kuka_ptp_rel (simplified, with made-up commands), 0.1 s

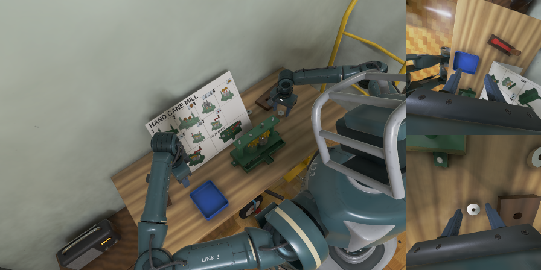R joints 75 45 -90 87 80 -80 -64, 503 -251 28, -1 -1 -100, 96 29 -1, 53. L joints 110 69 -93 111 -78 103 -46, 399 330 256, 0 0 -100, 100 3 0, 52. Torso joints 378. Base. Camera -23 404 1053, 53 -23 -82, -57 -81 -14

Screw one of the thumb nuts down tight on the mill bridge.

R: PTP_REL {A1 -0.41, A2 -0.22, A3 -0.08, A4 -0.25, A5 -0.26, A6 0.38, A7 0.04}
